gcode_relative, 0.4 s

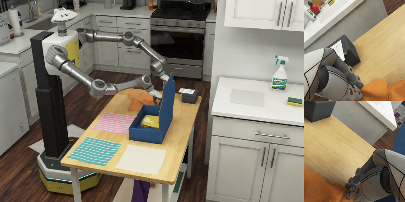R 794 -95 46, -5 0 -100, 100 -4 -5, 0, tips 17 41 136, 26 54 136, 7 55 136, -11 51 131. L 833 136 62, 0 0 -100, -100 5 0, 0, tips 17 -39 136, 26 -54 136, 6 -55 137, -11 -51 132. Base. Camera 1223 -2333 1245, -19 87 -45, 98 21 0

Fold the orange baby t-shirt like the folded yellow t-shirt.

T1 G91 G1 X15.7 Y-1.4 Z-8.0 A0.0 B-1.7 C0.1 S0.0
T2 G91 G1 X22.3 Y1.5 Z-15.7 A0.0 B0.0 C0.0 S0.3
